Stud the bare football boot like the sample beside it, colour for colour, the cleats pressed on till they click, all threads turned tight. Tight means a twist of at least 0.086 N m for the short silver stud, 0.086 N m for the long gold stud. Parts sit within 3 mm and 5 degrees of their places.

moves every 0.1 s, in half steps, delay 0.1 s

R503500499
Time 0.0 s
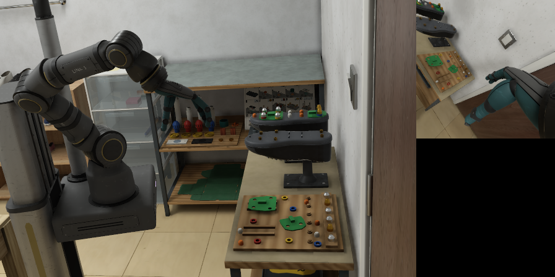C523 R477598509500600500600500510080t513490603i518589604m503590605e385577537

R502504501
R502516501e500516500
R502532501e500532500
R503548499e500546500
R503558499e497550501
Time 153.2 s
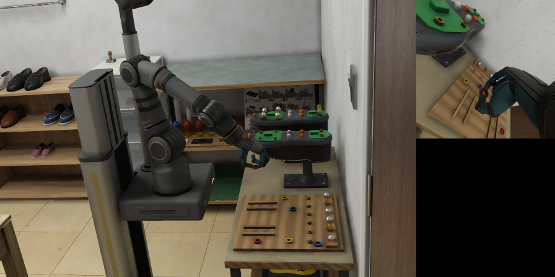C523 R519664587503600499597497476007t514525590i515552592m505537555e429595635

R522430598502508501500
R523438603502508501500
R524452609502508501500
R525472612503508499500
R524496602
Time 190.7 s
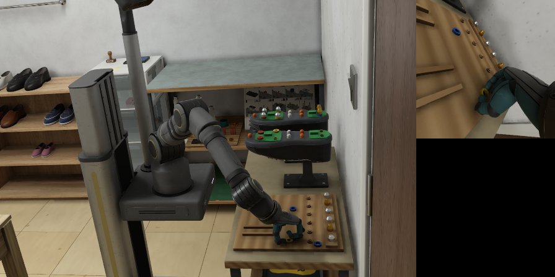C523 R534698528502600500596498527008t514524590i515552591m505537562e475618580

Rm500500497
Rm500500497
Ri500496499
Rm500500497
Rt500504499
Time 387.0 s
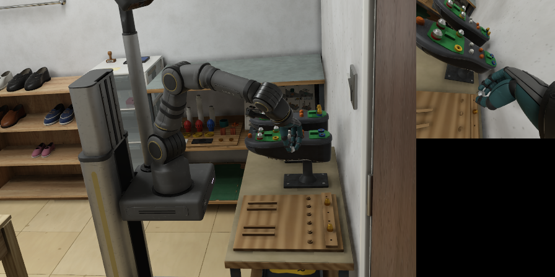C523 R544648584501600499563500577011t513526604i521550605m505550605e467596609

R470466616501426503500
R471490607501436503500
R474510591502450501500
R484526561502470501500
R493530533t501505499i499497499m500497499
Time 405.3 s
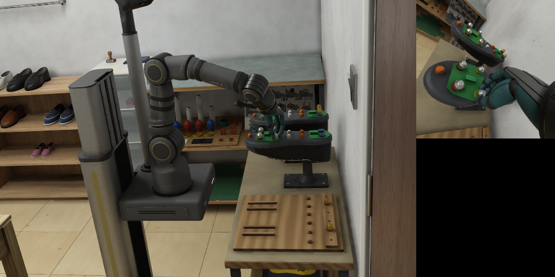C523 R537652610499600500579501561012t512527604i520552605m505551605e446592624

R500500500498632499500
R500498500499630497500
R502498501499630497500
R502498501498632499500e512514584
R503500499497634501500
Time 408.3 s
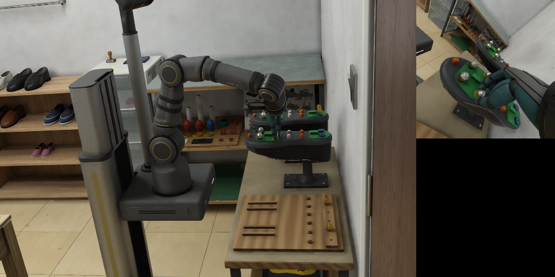C523 R537652610500600499541500591013t512525604i520551605m505551605e457593620

R500500500500634500500t502509498i499498499m500496499
R500498500500634500500i499497499e401502543
R500498500498632499500
R502498501498630499500
R502498501499628497500
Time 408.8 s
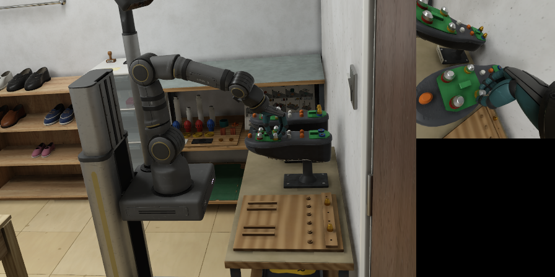C523 R537652610499600500599501512012t512528604i520553605m505552605e437593630

R503498499499626497500
R503500499498628499500
R503500499497630501500e551506557
R503498499497624501500
R504498498497604501500
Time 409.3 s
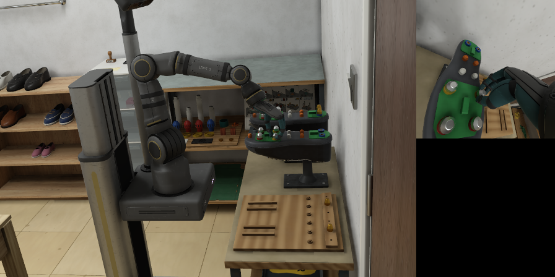C523 R537652611499600501564501423012t512528604i520552605m505551606e443594643

R504500498498584499500
R501502498498574499500t502507498m500496498
R501498498500556500500t501503499i500499500m500498499e548492441
R502496497500532500500t501500500i500501500m500501500
Rt500499500
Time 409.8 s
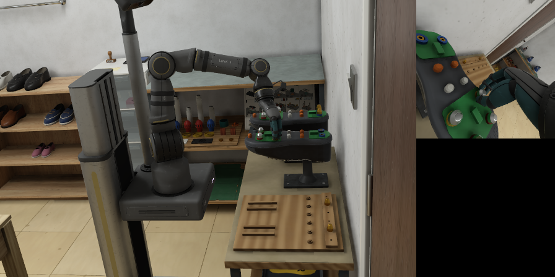C523 R537652611500600500512500401012t512527604i520552605m505551605e453593636

R501498498t500499500i500502500m500502500
Rt500498500i500503500m500503500
Rt500498500i500503500m500503500
Ri500501500
Rt501498500m500502500
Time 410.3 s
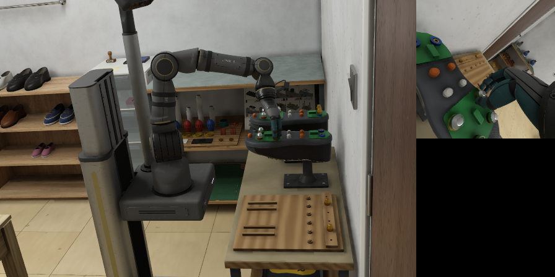C523 R537652611500600500507500400018t512524605i520556605m505555605e455593634

R501502498500486500500t501499500
R501502498500464500500i500501500
R500500500500446500500
R498496499500438500500
R498496499500422500500
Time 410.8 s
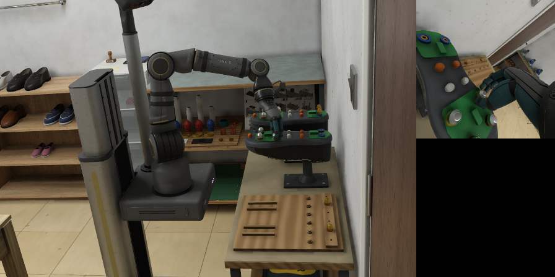C523 R537652611500600500530500405021t512523605i520556605m505556605e448594640

R499496497502400501500
R499496497500382500500
R501496496500374500500
R501496496501372498500
R501498496500372500500
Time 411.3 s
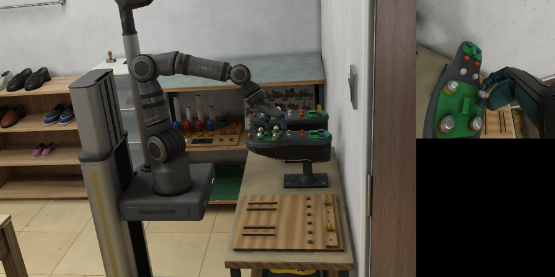C523 R537651611499600500590501457021t512523605i520556605m505556605e436594635

R502500494500372500500
R503502495500370500500
R502502497501368498500
R502502497501366498500
R502500497501366498500t500505500i500497500m500495500
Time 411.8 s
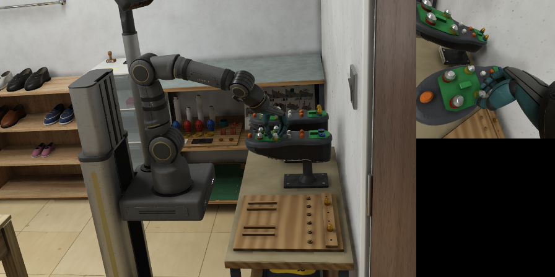C523 R537652611499600500585501553021t512523605i520556605m505556605e448592622

R502502497501366498500i500496500
R501502498501382498500t500505500m500494500
R501502498503426499500t500501500i500496501m500494500
R500500500502484501500i500496501m500499500
R498500499500552500500t500505499i500499500m500499499
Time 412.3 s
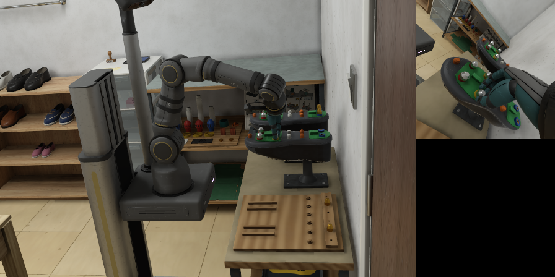C523 R537652610500600500518500598013t513526605i520553606m505551606e466595619

R498500499498600499500t501510497i500498498m500498498
R498500499500626500500t501509497
R499500502500632500500m500496498
R499500502500634500500t502508498i499497499
R499498502498632499500e409506544
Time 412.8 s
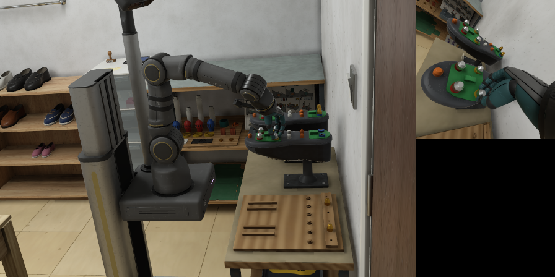C523 R537652610499600500583501556012t512527604i520552605m506551605e444592623

R500498500499630497500
R502498501499630497500
R502498501498628499500
R503498502498628499500
R504500501498630499500
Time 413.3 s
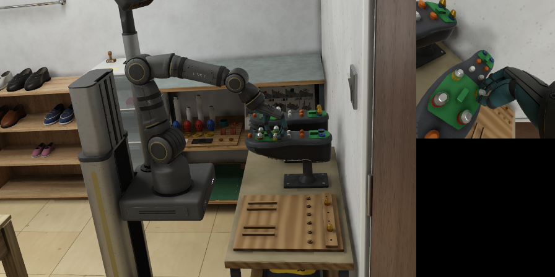C523 R536652610499600501592501460011t512528604i520553605m506551605e437594637

R503500499498632499500
R503500499497624501500e578492486
R503500499497616501500t503507498
R504498498497586498500t501503499i500498499m500498499
R504496498498548496500t500499500i500501500m500501500
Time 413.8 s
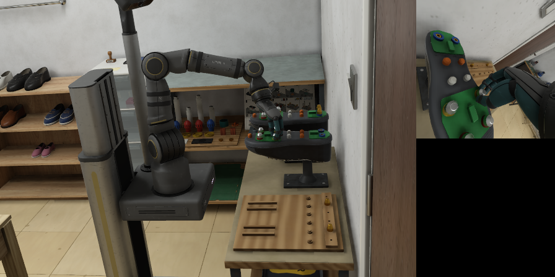C523 R537652611499600501521501402011t512528604i520553605m506551605e453592631

R501498498498496499500
R501500498501446503500t501499500i500503500m500502500
R501498498502410501500t501499500i500503500m500502500
R501494498501388498500t500498500i500503500m500503500
R499492497501376498500t500498500i500501500
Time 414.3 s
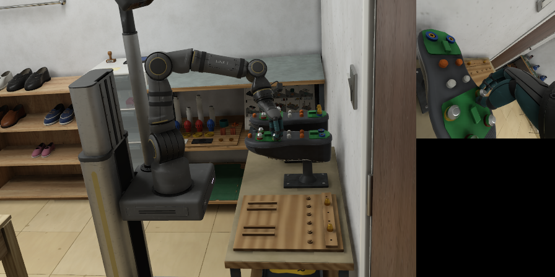C523 R537652611499600501544501410017t512525604i520555605m506554605e444594641

R499494497501370498500t500498500m500502500
R501496496501372498500
R502498494499372497500
R502500494498372499500
R503500495498370499500t501499500
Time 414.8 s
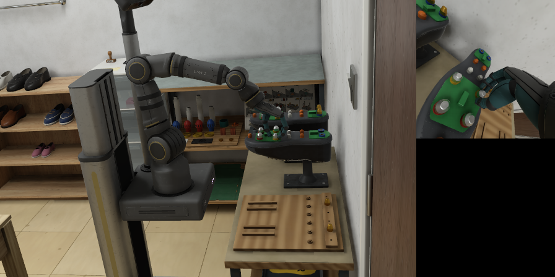C523 R537651611499600501597501477020t512523604i520556605m506556605e436593633

R502502497500368500500
R502502497501366498500
R502502497501366498500t500503500m500498500
R504500498501366498500t500505500i500497501m500495500
R501502498501372498500t500505500
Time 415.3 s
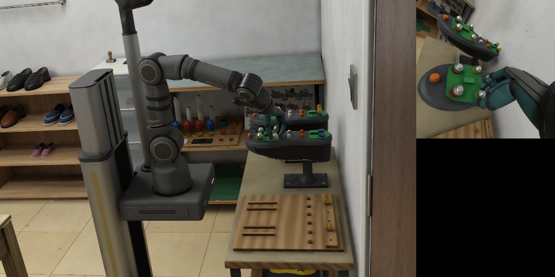C523 R537652610499600500562501578019t513524605i520556605m506555605e456592621

R501502498503408499500t500505500i500496500m500495500
R499502497502452501500t500499500i500494500m500495500
R500500500i500494500m499500500
Rt500504499i500498499m500499499
Rt501510497i499498498m500497498
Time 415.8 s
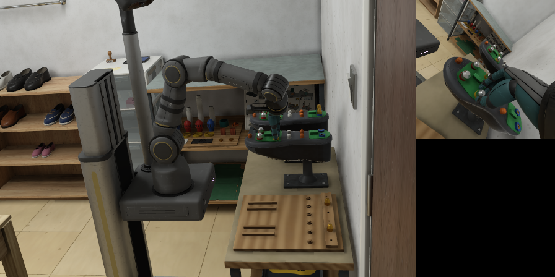C523 R537652611500600500516500599014t513524605i520551606m505551606e467595619

hold
Rt501508498i499498499m500497499
Rt501510497i499496499m499495498
Rt501515495i499493498m499493497
R498500499500502500500t501516495
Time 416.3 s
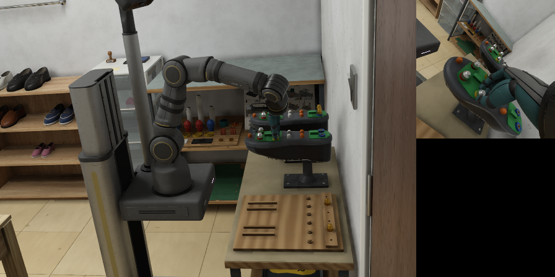C523 R537652610500600500516500599012t513527604i520552605m505551605e467595619

Ri499493498
R498498499500514500500t502515495
R500498500500536500500t502516495i499492498m500493497
R500500500500556500500t503518493i498491497m500492496
R500500500500566500500t503519493m500491496
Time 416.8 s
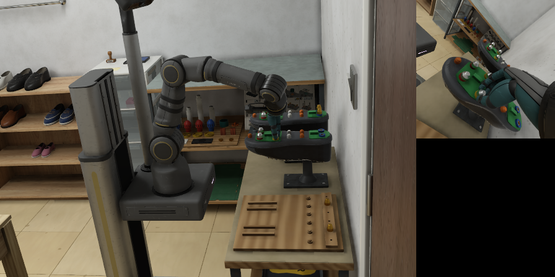C523 R537652610500600500529500596010t512528604i520551605m505550605e463594619

R500500500500568500500
R500498500500570500500t504521492i499490496
R500498500498570499500
R500500500498570499500m499490496
R500500500500570500500t503515495i498495498m499493497
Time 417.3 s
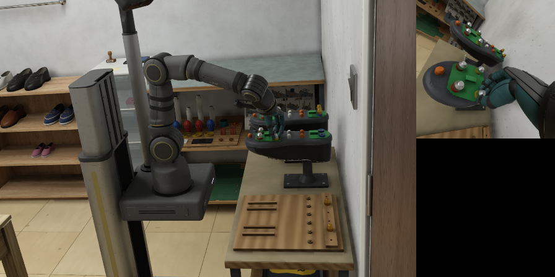C523 R537652610500600500574500567010t512528604i521550605m506551605e448592622

R500500500500570500500t504515495
R500498500500570500500t504517494i498493498m500492497
R501498498500568500500t504515495i499494498m500493497
R501500498500570500500
R501500498500570500500t504516494i498493497m499492496
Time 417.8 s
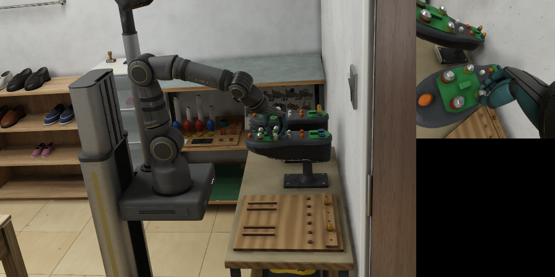C523 R537652610500600500598500520010t512528604i520551605m505551605e438592626

R501500498500570500500t504515495i498493498
R501500498500570500500t505515495
R503500499500570500500m500492497e501506546
R503500499501572498500
R503500499501572498500t507514495
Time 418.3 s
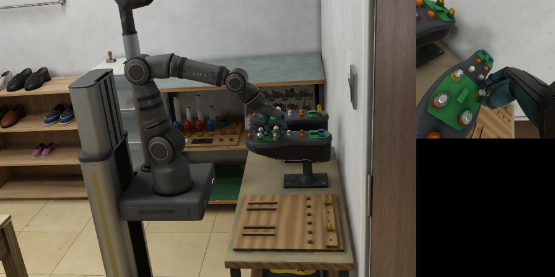C523 R537652610499600500594500466010t510528604i520551605m505550605e436594635

R503500499500572500500t508517494i498492497
R502500501500570500500t508519493i498490496m500492496
R502500501500570500500t509521492i498489496m500491496
R503498502501570498500m500493497
R503498502501572498500t511520492
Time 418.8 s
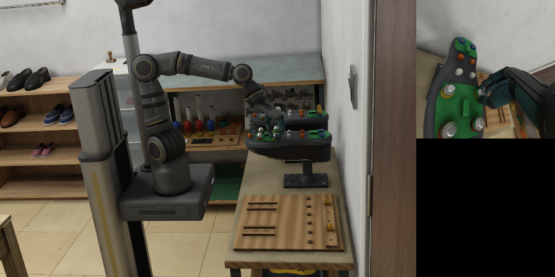C523 R536652610500600499567500426007t508530604i520551605m505548604e440594639

R505498503501558498500t512519492i498488495
R505498503500534500500
hold
Rt515519492i497489496m499493496
hold
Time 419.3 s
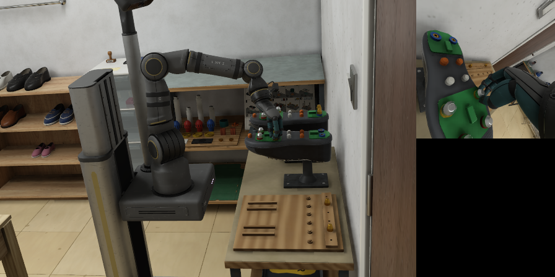C523 R536652610500600499536499407005t507531603i521550605m505548605e447593637

R506498502503500499500
R503500499500500500500t515519492i498487495m500498499
hold
Rt515519492m501501501
hold
